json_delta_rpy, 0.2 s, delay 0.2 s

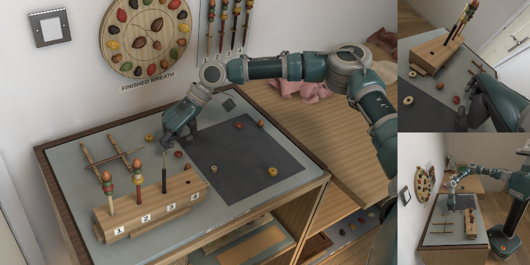R 610 -224 53, 1 1 -100, 49 87 1, 21, tips 16 21 106, 17 71 107, 6 43 73, -10 40 65, -22 39 59. Base. Camera 224 427 785, 33 -66 -67, -87 -49 5

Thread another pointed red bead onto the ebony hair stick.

{"arm": {"position": {"x": 0.3, "y": 0.0, "z": -0.4}, "grip": 0.21, "thumb": {"thumb_x": 0.9, "thumb_y": 1.7, "thumb_z": -0.1}, "index": {"index_x": 0.1, "index_y": 0.7, "index_z": 1.0}}}
